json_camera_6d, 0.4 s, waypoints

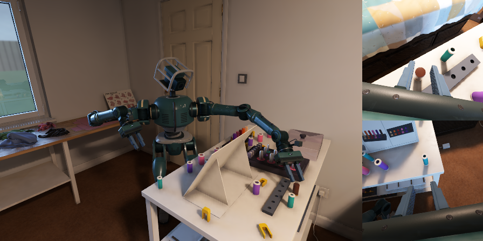R -214 129 1024, 52 84 -16, -64 25 -73, 33. L 512 258 879, 11 86 -51, -99 8 -8, 33. Base. Camera 603, -3 -95 -30
{"right": {"position": [-0.214, 0.129, 1.024], "rotation": [0.574, -0.476, -0.666, -0.635, 0.255, -0.729], "gripper": 0.033}, "left": {"position": [0.512, 0.258, 0.879], "rotation": [0.027, -0.512, -0.859, -0.994, 0.079, -0.078], "gripper": 0.033}, "base": [0.000, 0.000, 0.000]}

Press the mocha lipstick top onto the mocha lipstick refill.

{"right": {"position": [-0.214, 0.129, 1.024], "rotation": [0.575, -0.475, -0.666, -0.636, 0.253, -0.729], "gripper": 0.033}, "left": {"position": [0.514, 0.292, 0.887], "rotation": [0.027, -0.512, -0.859, -0.994, 0.079, -0.078], "gripper": 0.033}, "base": [0.000, 0.000, 0.000]}
